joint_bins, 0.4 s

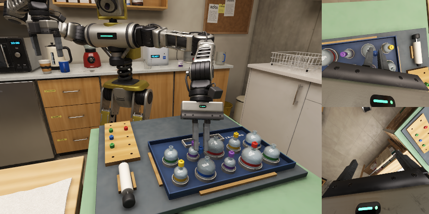R joints 112 31 -89 103 -68 97 -106, 393 -90 1130, 0 0 -100, 0 100 0, 110. L joints 73 72 -85 69 -99 49 16, 538 563 923, 48 13 -87, 27 -96 0, 14. Torso joints 440. Base. Camera 956 593 1207, -87 -30 -38, -33 94 0

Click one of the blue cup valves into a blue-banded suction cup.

128 128 128 128 128 128 128 255 126 127 130 115 138 127 112 0 128 128 128 128
